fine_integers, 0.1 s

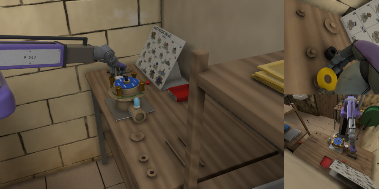R 716 168 47, 0 0 -100, 85 53 0, 37, tips 15 19 122, 24 72 123, 6 71 123, -8 29 72, -17 30 63. Base. Camera 93 -1048 694, 48 73 -49, 83 -56 -4
71616,16788,4734,-15247,-27457,-12,3718,1545,1902,12168,2385,7151,12273,612,7090,12290,-847,2944,7203,-1701,3034,6298,0,0,0

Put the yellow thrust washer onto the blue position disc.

71070,14956,10226,-15723,-27185,9,2252,1642,3103,11967,2286,6451,12173,636,6581,12100,-847,2844,6803,-1601,3034,5898,-21,-12,0
